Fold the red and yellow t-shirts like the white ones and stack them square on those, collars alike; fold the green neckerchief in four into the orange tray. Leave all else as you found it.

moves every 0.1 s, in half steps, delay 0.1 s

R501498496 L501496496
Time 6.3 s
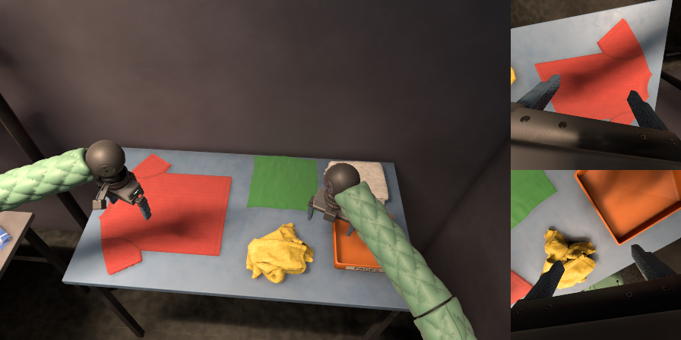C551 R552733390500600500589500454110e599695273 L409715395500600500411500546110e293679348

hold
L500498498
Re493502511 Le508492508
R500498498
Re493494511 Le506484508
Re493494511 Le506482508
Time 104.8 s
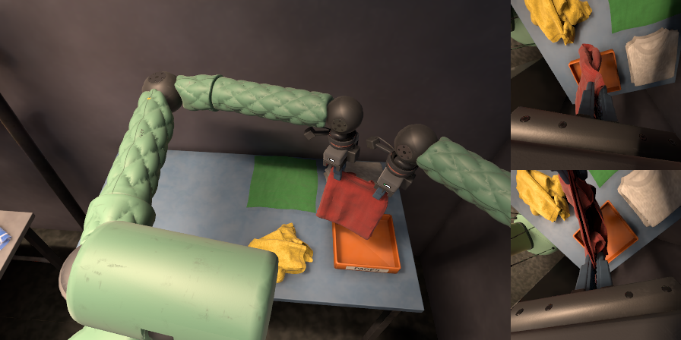C551 R580698393488599508558500582005e655636283 L556698409510599493558499582007e432658453

hold
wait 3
R513498507502506500500 L515498514501506502500
R529498517503514503500 L536498528503512505500
R537500524503518503500 L549498535504516507500
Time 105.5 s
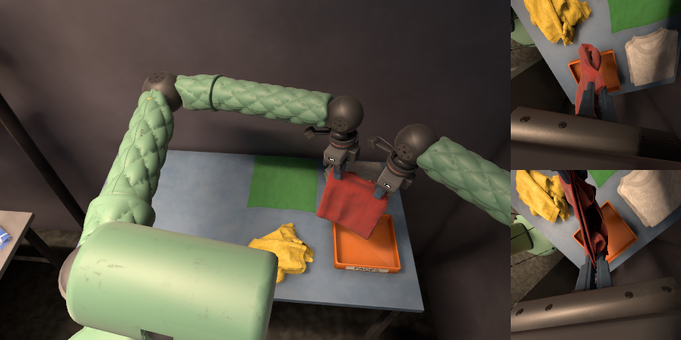C551 R580698393489599508559500581005e655636282 L557698410510599494559499581007e433658453

R541500525503518503500 L550498539506518508500
R541500527505518503500 L553498542508520508500
R540498528505520505500e501510502 L553500542508520508500e567490488
R542500531505522505500 L555500544509520506500e567486488
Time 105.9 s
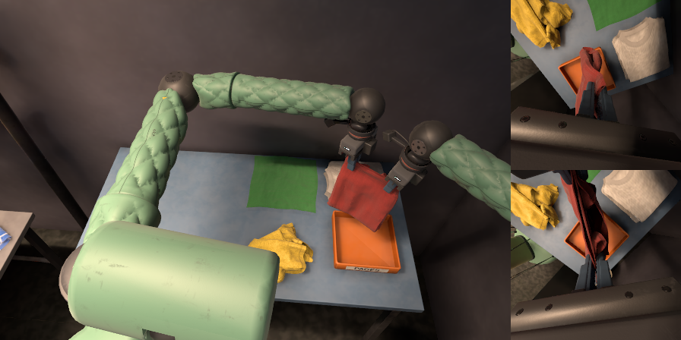C551 R589699399487598513569500573005e656639281 L569699419503600497569500572007e445657452

R541500533505522503500 L556500547511520507500
R539502534505522503500 L556502547511522507500
R540502537507524504500e498510516 L560502550511524507500
R538506536507524504500 L556504549511524505500
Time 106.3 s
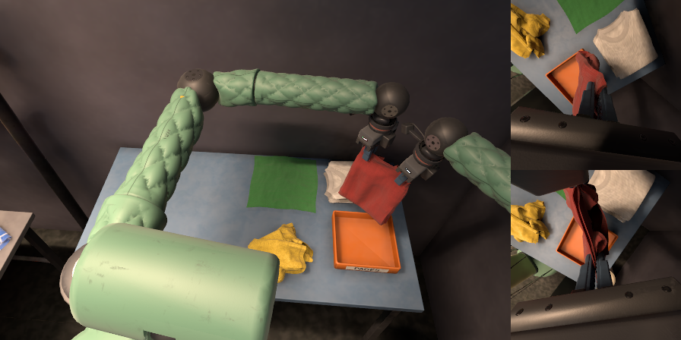C551 R599699406486597518579500561005e656641280 L582699429497600503579500561007e459654449

R536504538508524502500 L555504551511524505500
R532506537508524502500 L550506549511522505500
R530504538509524504500 L550506549513522505500
R528506538509524504500e497516522 L548508547514524503500e562498476
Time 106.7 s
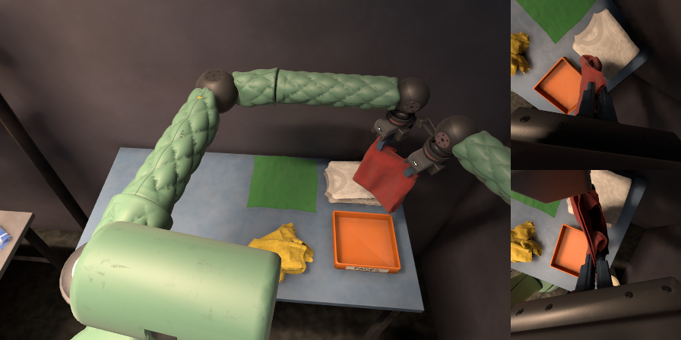C551 R608701415487596525589500546005e656642281 L594701440493599511589501546007e471652445

R524508537510522502500e496512526 L546508546514524503500e560496474
R520508538510522502500e496516526 L540510545512522503500
R518510537510522502500e496520526 L537512542512522503500
R518514535508522500500e492516531 L535514542512520501500
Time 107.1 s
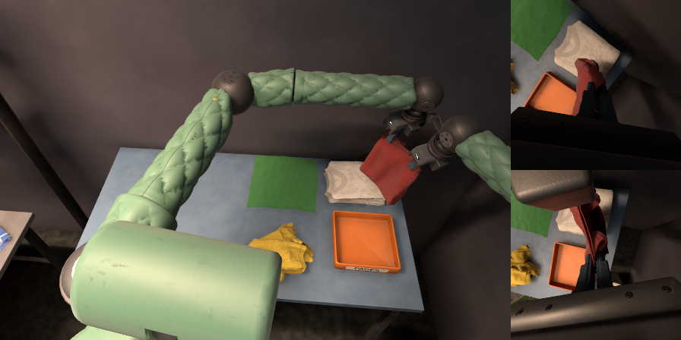C551 R614704423489593534595500531005e656644283 L605704450493598521595501530007e481650441

R514518534508522500500 L533516541512520501500
R512518534508520502500 L532516539512520501500
R511518531510518502500 L531518534512520501500
R509520529510518500500 L525522531510518500500
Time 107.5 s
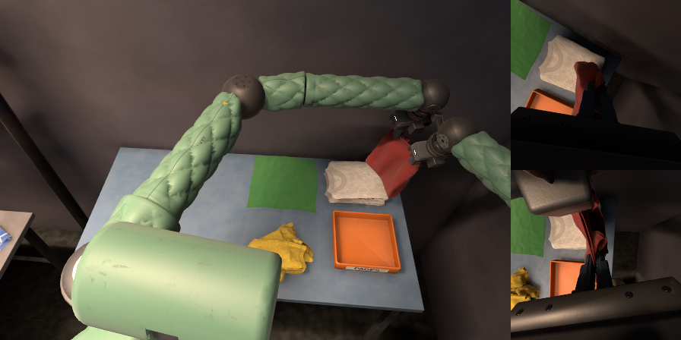C551 R617708430493591540598500517005e655646287 L612707458494596528598500518006e488651438

R508518527508518500500 L521520530511516499500
R504518526506516499500 L518520529509514498500
R502518525506514499500 L516520527508514500500e533516481
R501516523506512499500 L513518522508514500500e533518483
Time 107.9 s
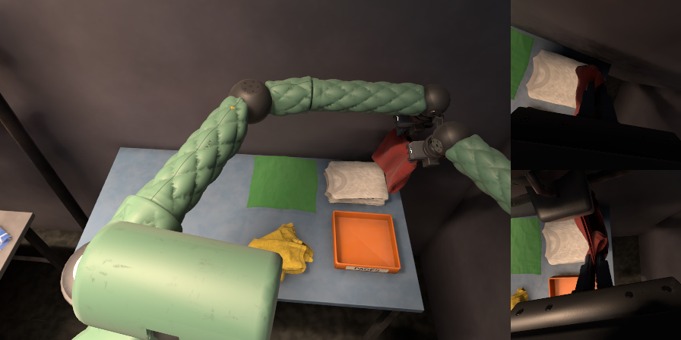C551 R620713437498589546600500505005e654649290 L618712465498593536600500505006e492653436

R500514518506512499500 L512512517506512499500e529522484
R498506510504508499500 L503508511504506499500e524520487
L499500504
R497496497
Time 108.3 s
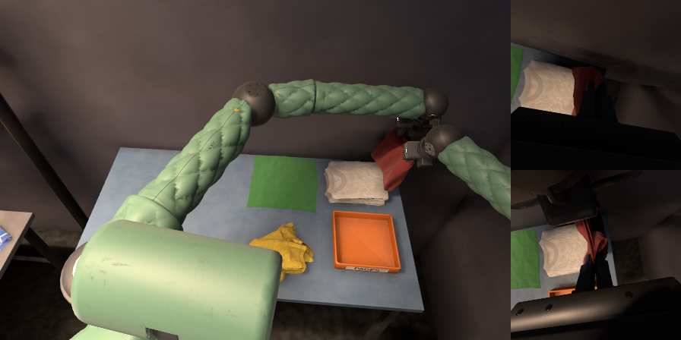C551 R621717442502587550600500496005e654651293 L622717470501592540600500496006e494654435

hold
hold
hold
hold
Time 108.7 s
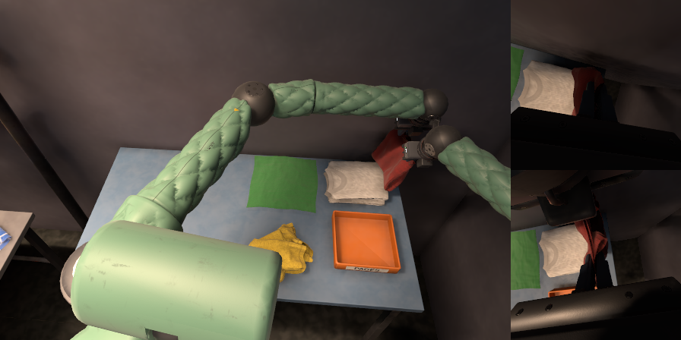C551 R621717441502587550600500496005e654651293 L622717470502591541600500496006e494654435

hold
hold
hold
hold
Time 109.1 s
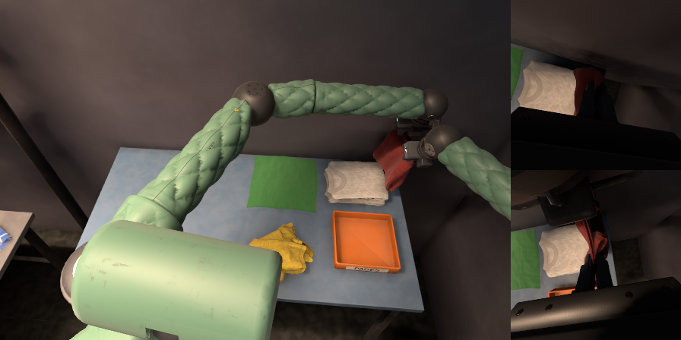C551 R621717442502587550600500496005e654651293 L622717470502591541600500496006e494654435

hold
hold
hold
hold
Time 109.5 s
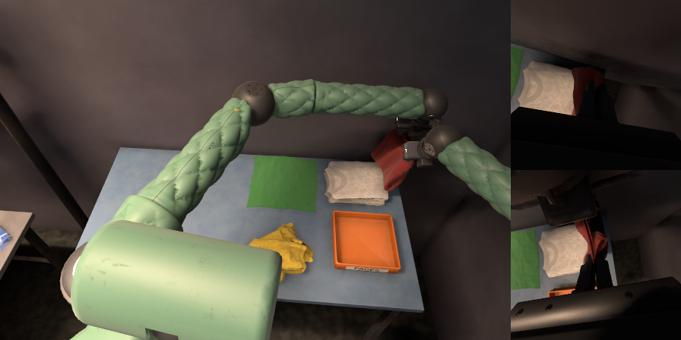C551 R621717442502587550600500496005e654651293 L622717470502591541600500496006e494654435

hold
R495502495 L495502495
R495510488499502498500 L495510488499502498500
R491514485 L491514487
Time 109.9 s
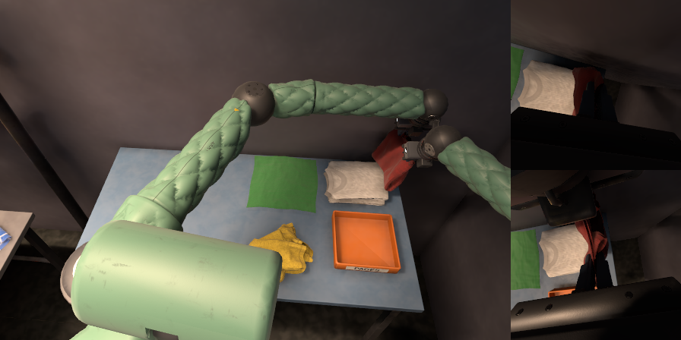C551 R621717441502587550600500496005e654651293 L622717470502591541600500496006e494654435

R489514487499502496500 L488516489499500496500
R485518492497502495500e493504521 L487518493499500494500
R484520496498502493500 L482522498498502493500
R477522501498502493500 L475524500496502493500
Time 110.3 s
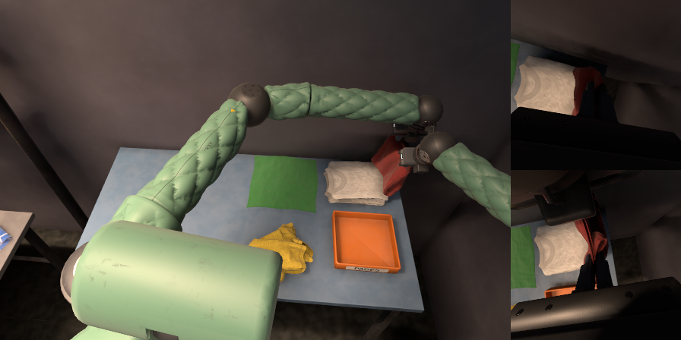C551 R619722439505587549600497495005e654651293 L620721467505592540600497496006e491656437

R471524501496502491500 L471526501496502491500
R467524500497504489500 L468526503499502489500
R465526502499504489500 L467528502499504489500
R465530502499504489500 L465528502499504489500
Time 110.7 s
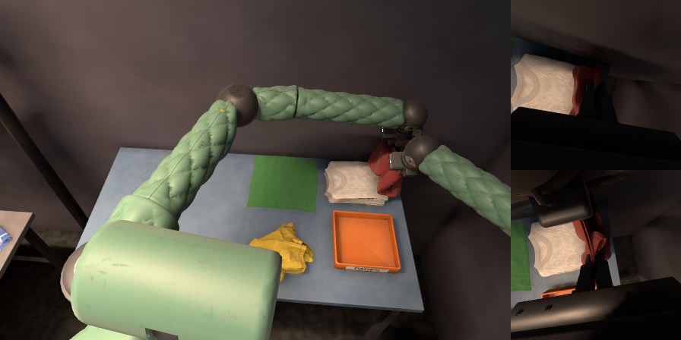C551 R614728439511588547599491494005e652652298 L615728468511592537599490494006e482661441

R465532502499504487500 L462530503499502487500
R463528501499504485500 L464528504499502487500e460532513
R463528501499504485500 L464530504499502487500e462532511
R463530501499504487500 L462530503499502485500e456534512
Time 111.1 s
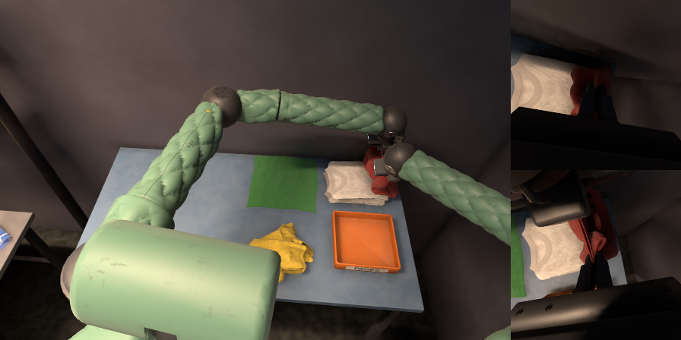C551 R607735440520587546598482491005e649654305 L608734468520591536598482492006e470666445

R462532503499504487500 L463532501498504485500e454534511
R462530503499504485500e472514555 L462530503498504485500e456536510
R463530501498504485500 L462530503499504487500
R462528503498504485500 L462530503499502485500
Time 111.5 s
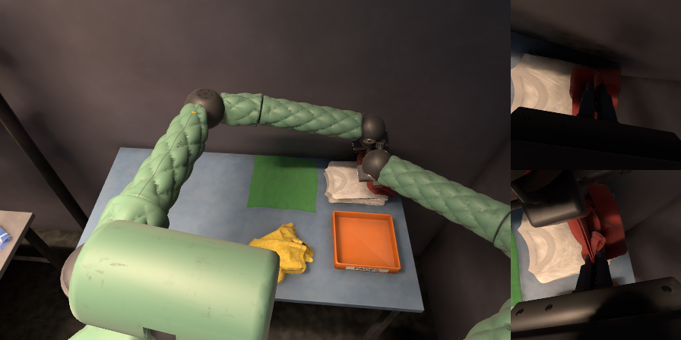C551 R599742441530585544595472489005e645655313 L600742469530589535595471491006e458671449

R463530501499504485500 L465530502499502485500
R465528502499504485500 L467528502499504485500
R467526502499504485500 L467526502499504485500
R469524501501504486500 L467526502499502487500
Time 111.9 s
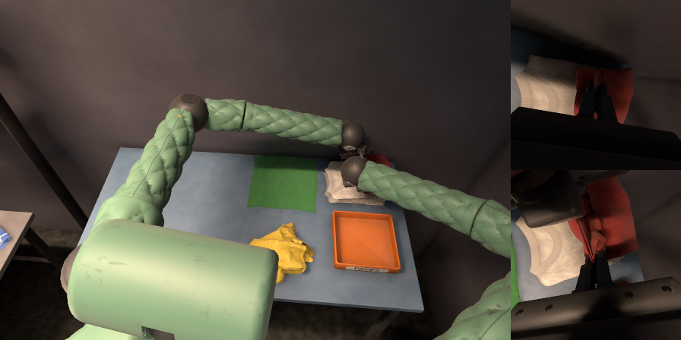C551 R591749442539581542592463487005e639658323 L592749470540585533592462489006e446677451

R471524499501502488500 L471522501501502488500
R473520500499502489500e471516544 L475522500501502488500
R477516501500502490500 L477518501500502490500
R486508499 L486510499
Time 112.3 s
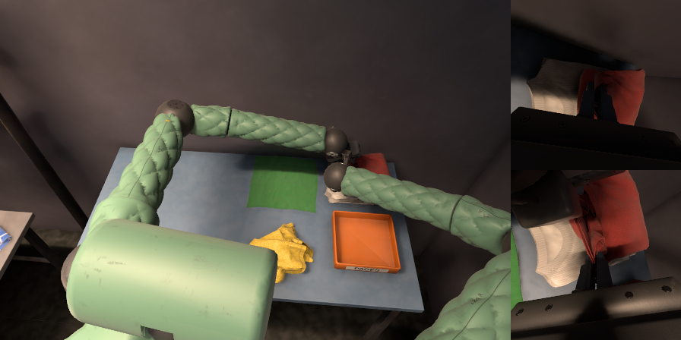C551 R585755442548578542588454485005e633661331 L586754471548581533587453487006e435682451

R497502497500502498500
R501496496
hold
hold
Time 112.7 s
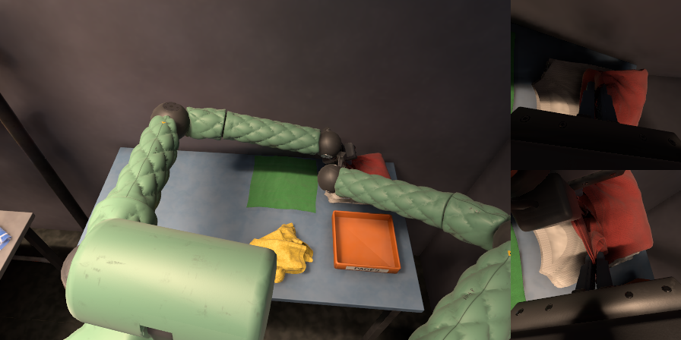C551 R583756443550576541586452484005e632662333 L584756471550580532586451487006e433684451

hold
R501496496
R503496497 L503496497
R503496497
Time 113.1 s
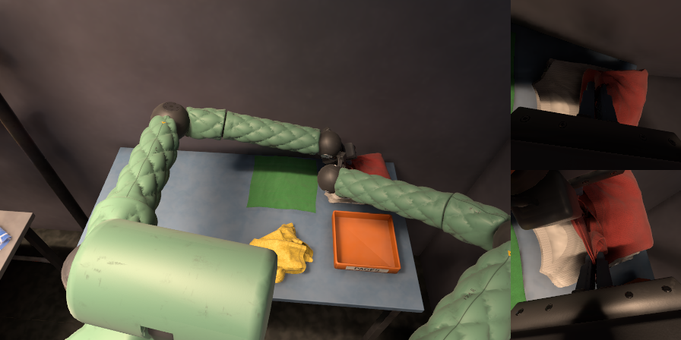C551 R583756443550576541586452484005e632662333 L584756471550580532586451487006e432684451

hold
L500498498
hold
hold
R495500497499500496500 L494500499499500496500
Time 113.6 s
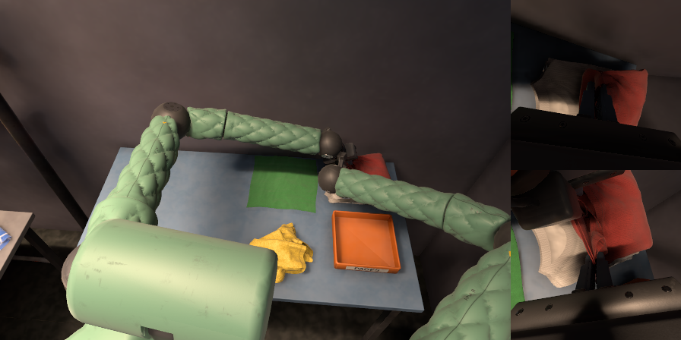C551 R583756442550576541586452484005e632662333 L584756471550580532586451487006e433684451

R488502497498502491500 L488502499499500494500
R482504498498502491500 L482506500500502492500
R480506497498502491500 L482506498500502490500
R480508497499504489500 L480508497499502489500
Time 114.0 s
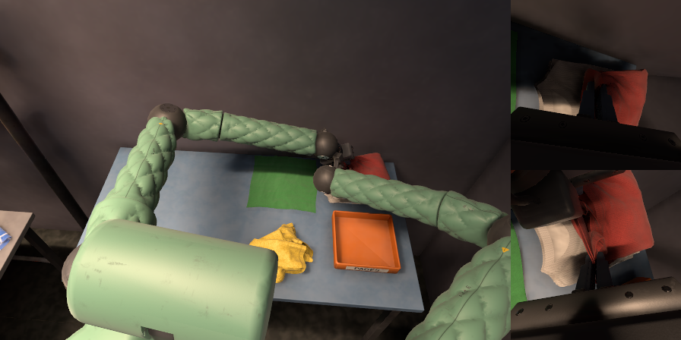C551 R581757443553574540584448484005e629662336 L582757471554578531584448487006e429685451

R480506497499504489500 L480506497499502489500
R482506498499504489500 L480506497500502490500
R482508498499504489500e467512533 L482508498500502490500
R484506498498502491500 L486506499500502492500
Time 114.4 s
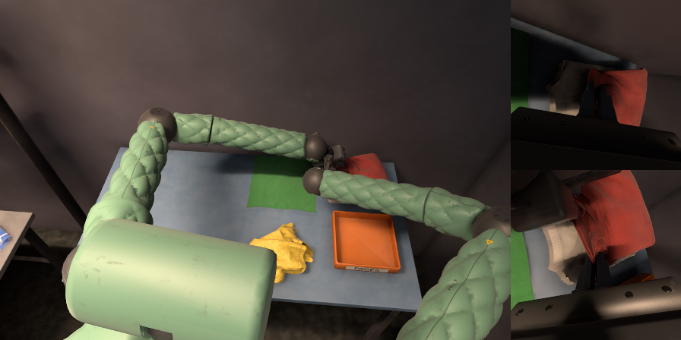C551 R577759443559571538580443483005e624664342 L578759471559575530580442486006e421689450

R484504498499502494500 L486504499500502492500
R493502496499502496500 L490504498
R497498497
hold
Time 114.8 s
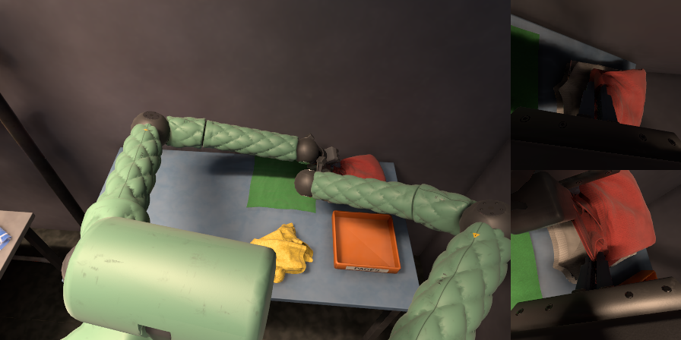C551 R574761443564568536576438482005e620664346 L575761471564571529576437485006e417691449

hold
hold
L500496498
hold
L503496497
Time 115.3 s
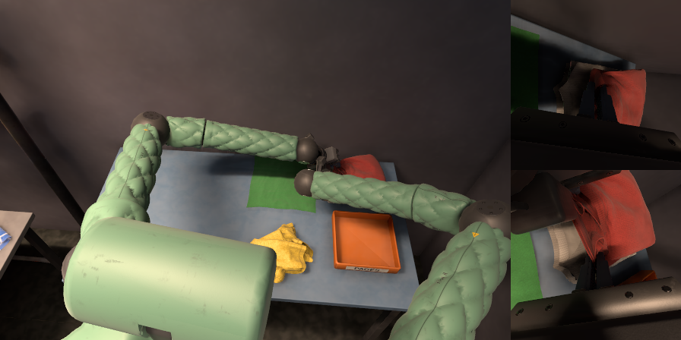C551 R574761443564568536576438482005e620664346 L575761471564571529576437485006e416691449

hold
hold
hold
R499492496501500496500 L499490498499500496500
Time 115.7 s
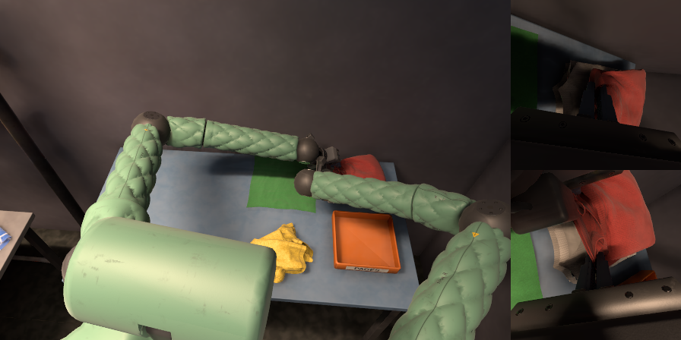C551 R574761443564568536576438482005e620664346 L575761471564571529576437485006e417691449

R499486498502502492511 L499486498499502494510
R499484498 L497486497
R499486496499500498523 L499488498500500498522
R501488496 L500486498
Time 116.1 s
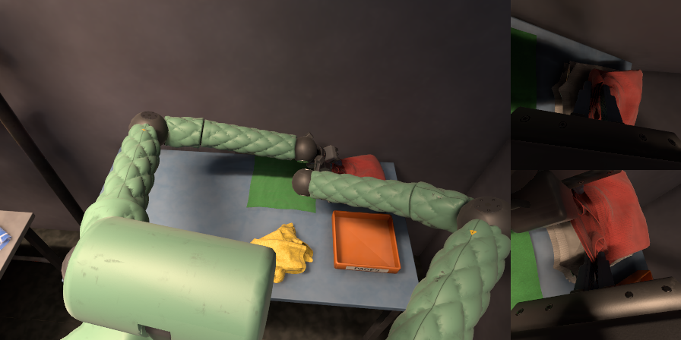C551 R573759443566566536574435482018e619663347 L575759471567569528574435485026e415691449

R501490496500500500505 L501488496500500500504
R499490498 L499490498
R494490499 L495492497
R482492500 L486492499
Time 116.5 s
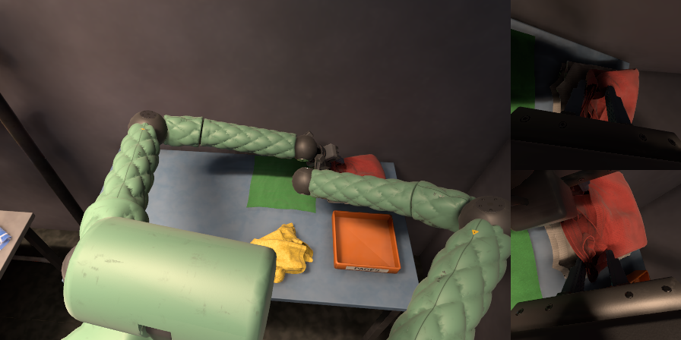C551 R573757443566566536574435482033e619662347 L575757471567569528574434485032e415690449

R469492501e479508519 L475492500
R453488499501500502500e473504524 L461488499501500502500
R447482497501500504503 L451484498501498504503e473482502
R456478495501500506500 L445478499499498506500
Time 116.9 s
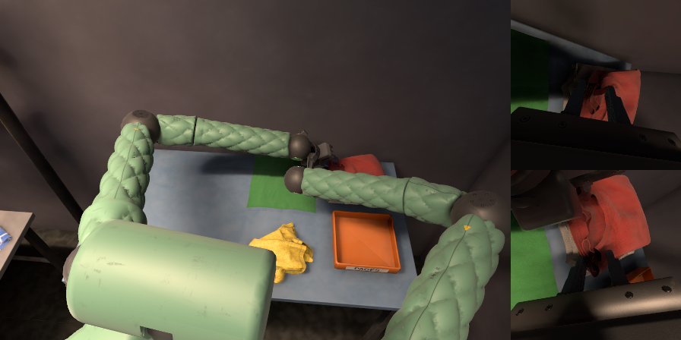C551 R565756443566566536575436482033e616662350 L568756472566569529575435485032e409690449

R471476491498498508500 L445474497498498508500
R480478481497498512500 L442478492496496509500
R487474476497500514500 L443476490492492508500
R489474470494500515500 L446474485487488509500
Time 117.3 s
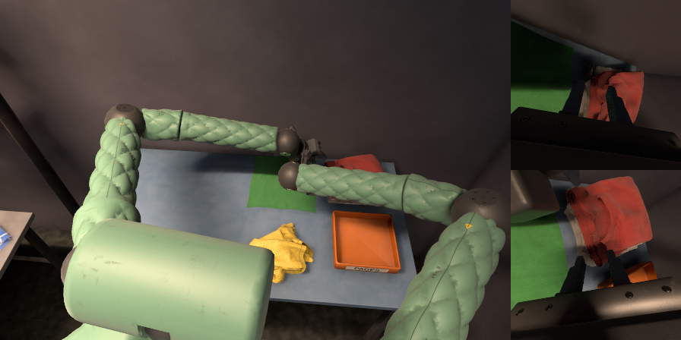C551 R559752441561570536578440483036e616660350 L557751472562573529578439487035e400683448

R488472464492500517500 L447470483485484511500
R489470460491502520500 L448470479483482510503
R490470456491502520503 L450470477483480510500
R493468455491502520500 L450468477483478512500
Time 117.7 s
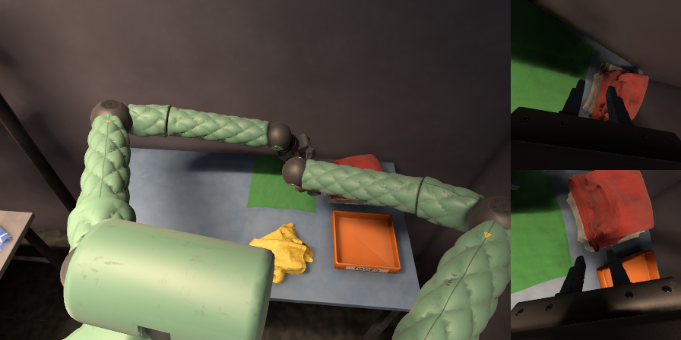C551 R556745433550581531586451486036e622659344 L544745468552581527583444505035e392678447

R491468454490502522500e529498468 L453468474483478512500e499494498
R493470453490502522500 L455468474483478512500e488480499
R495470453490500522500 L454470476483478512500e494474501
R493470453488500522500 L455468474485476513500
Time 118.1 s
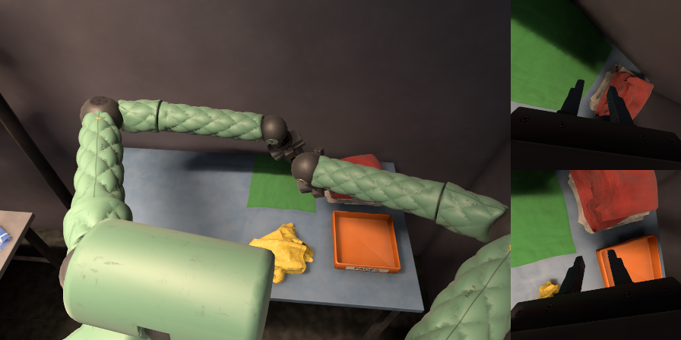C551 R555739424537590524593465488039e629657336 L533739463541588524585454526038e386674446

R493470453488502522500 L457470473486476513500
R495472453488502522500 L457470475486476513500
R495472453488502522500 L459470475486476513500
R496476464492502517500 L468476480489480510500
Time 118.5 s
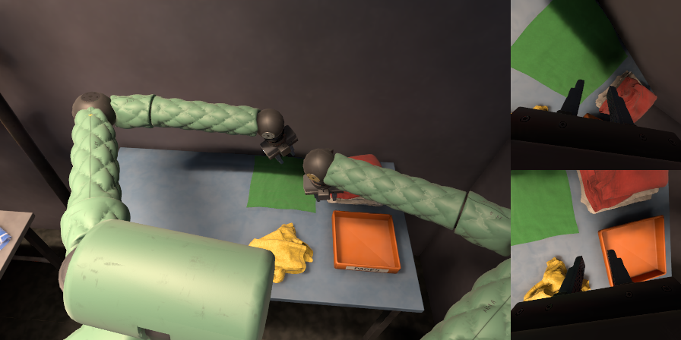C551 R553734415524596517597478490039e636658327 L525734459530593521582464544038e383669445

R500484475495502511500 L481484485494486507500
R499492487497500505500 L489492493
hold
R500496498 L500496498
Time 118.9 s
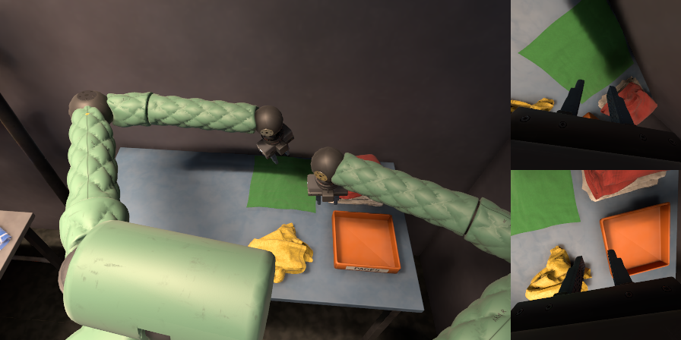C551 R553731410515598513599486490039e640659322 L520731456523595519579470554038e381668445

hold
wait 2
R501498496
hold
hold
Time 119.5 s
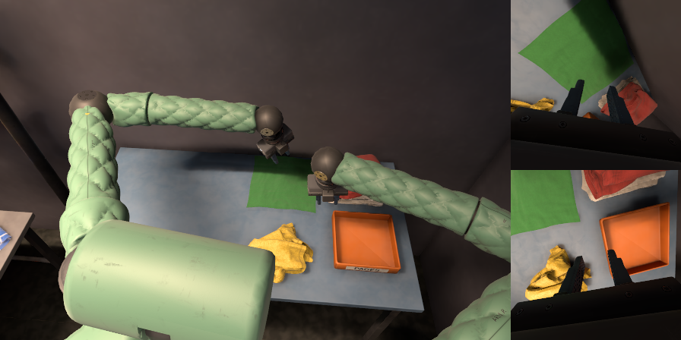C551 R553731410515598512599486490039e640659322 L520730456523595519579470554038e381668445

hold
R502504509501500494500 L508504502503506497500
R503510519503500488500e480496530 L517510504504514493500
R503516532506500483500 L525516508507520489500
R503520538507498479497 L532520512510524486497
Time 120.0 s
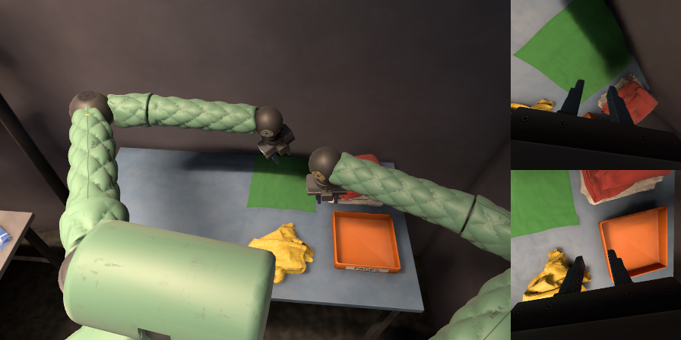C551 R553732412519597513598482490039e638658325 L522732457526595519581468549038e381668445

R504526540508498477500 L538526513512526484500
R504522540508500477500 L542522514514526485500
R504522540510500478500 L548522514514524483500
R504524540510498476500 L550522512514524483500
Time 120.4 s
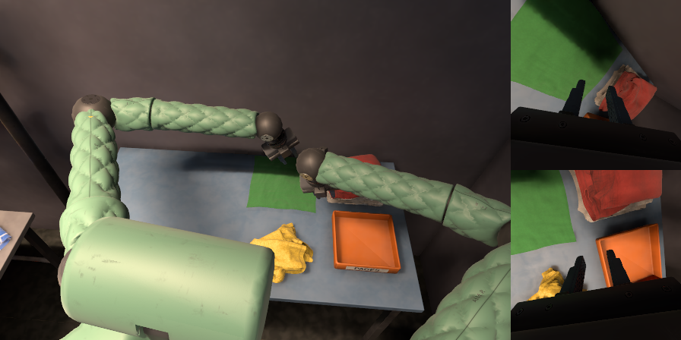C551 R554738421534592518594467489036e631657334 L529737460539590520584456531035e382672445

R504524540509498473500e452500552 L552520515517522482500
R502524542509500473500e447500555 L555524518517520482500e529530507
R504522542511500474500 L557524518517518482500e537528507
R509520539511498472500 L561518519519518480500e542530506
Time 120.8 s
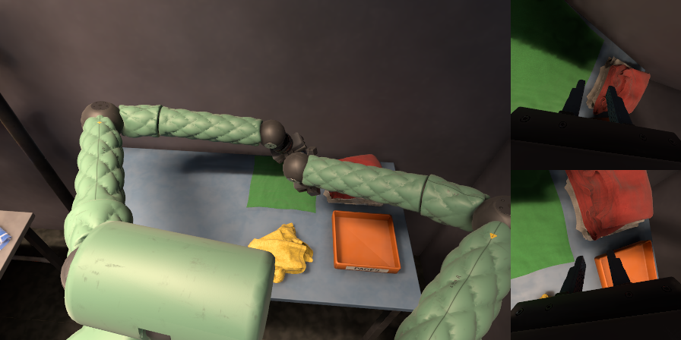C551 R555744431551583524586451487036e621657344 L541744464554581522581443511035e386678446

R516526535509498471500 L564526516519516480500e542538506
R525522533511500474500 L568522517517514480500
R534518531510500476500 L567520519515510481500
R537516526510498476500 L566520516514508483500
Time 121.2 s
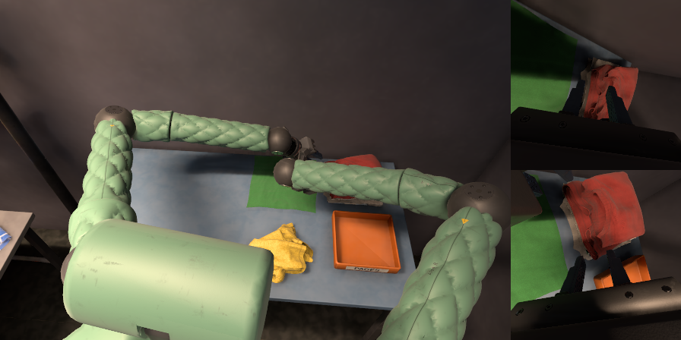C551 R559749440566568530574435483036e613658352 L555749469568569524572431493035e394684447

R529512517507498481500 L551514511512506486500
R517506508505500489500 L533506506509504490500
R508500502503500495500 L514500501
R504498499
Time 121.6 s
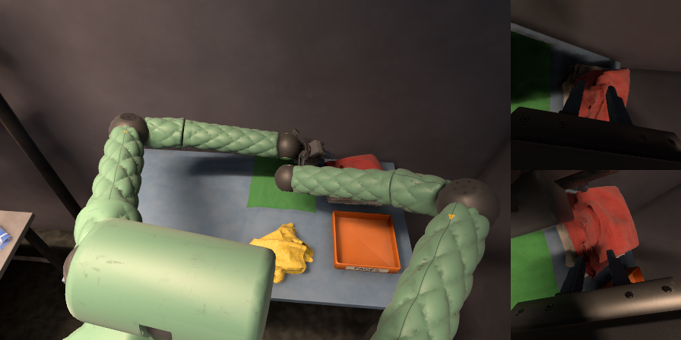C551 R565753445575557534565427480036e609659356 L566752472576560526564425483035e401692447

Re490504508
L501498496
hold
hold
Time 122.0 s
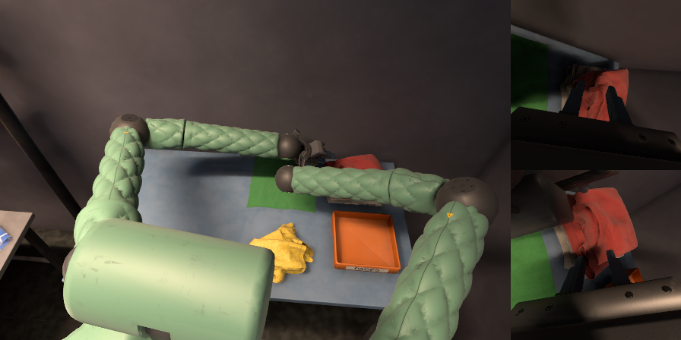C551 R565753445575556534564426480036e608658356 L566752472576559527564425483035e401692447

hold
hold
L499498496
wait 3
R505498495 L505498495
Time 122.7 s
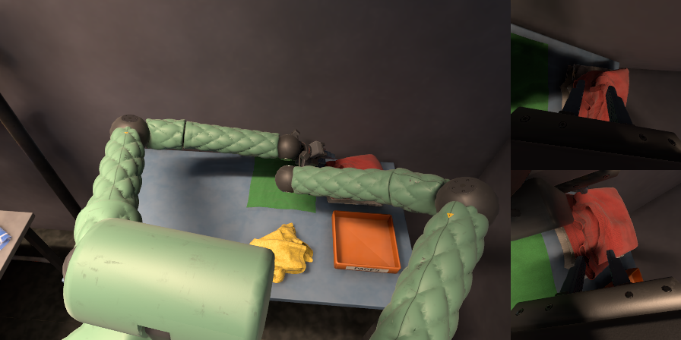C551 R565753445575556534564426480036e608658356 L566753472576559527564425483035e401692447

R513498491 L508500494
R519498488 L512502493
R524498487 L514504493
R523502489 L518506492
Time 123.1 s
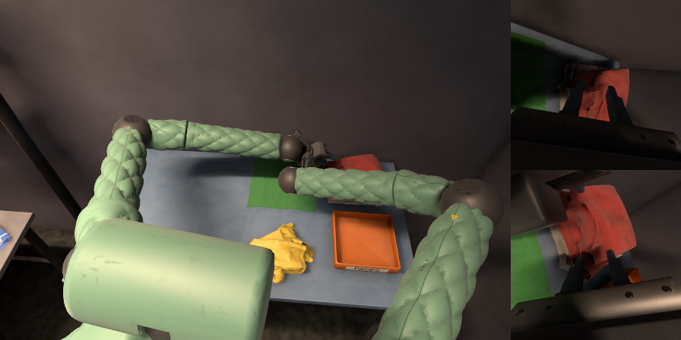C551 R568753443575556534564426480036e610658354 L568753472576559527564425483035e403693447

R521506491 L518508492
R516512494 L516514494
R511516497 L513518497
R509512496 L516514496
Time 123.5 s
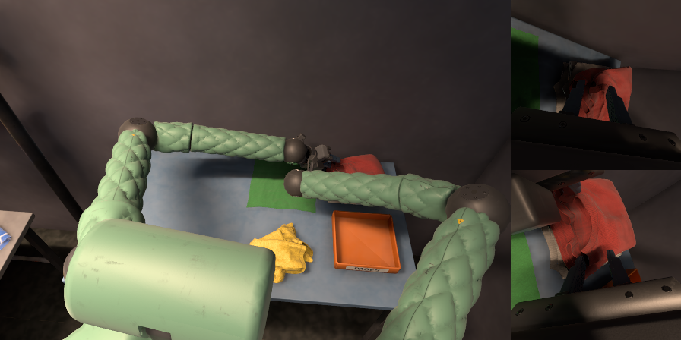C551 R572755442575556534564426480036e613659352 L572757471576559526564425483035e406695447

R514508495e497508505 L522508495
R520504495e500504502 L526502494
R522502495e502508499 L526500494
R522500495e505512497 L526498494500500500497
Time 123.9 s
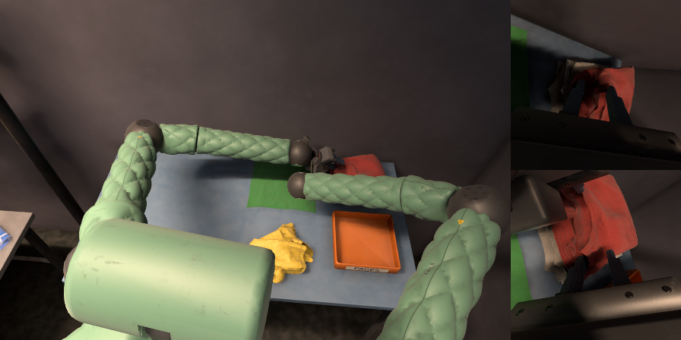C551 R576758442575556534564426480036e614659351 L576759471576559526564425483035e411697447

R520498495e507512496 L527498492
R517496496 L520498495
R511496497 L513496497
R505496497 L507496498
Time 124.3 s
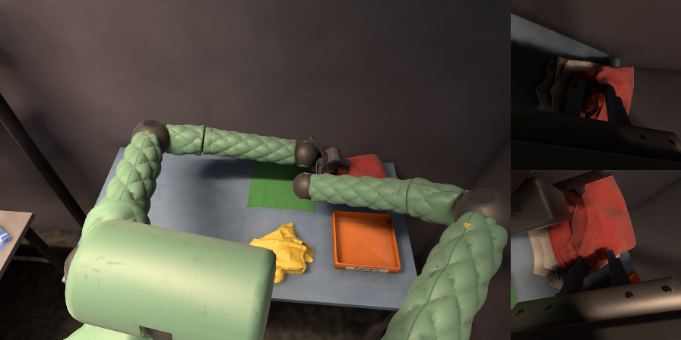C551 R579758441575556534564426480036e616659349 L581759470576559526564425483032e415698447

hold
hold
L501498496502500500503
hold
hold
